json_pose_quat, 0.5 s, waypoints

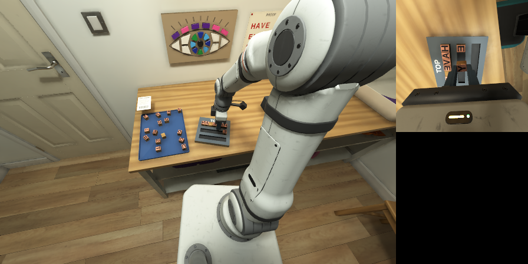R 442 65 82, 0 0 -100, -100 5 0, 23. Camera -3 153 620, 59 2 -80, 3 -100 0
{"arm": {"position": [0.442, 0.065, 0.082], "rotation": [0.001, 0.688, -0.726, -0.001], "gripper": 0.023}}

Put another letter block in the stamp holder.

{"arm": {"position": [0.442, 0.049, 0.068], "rotation": [0.001, 0.656, -0.755, 0.004], "gripper": 0.000}}
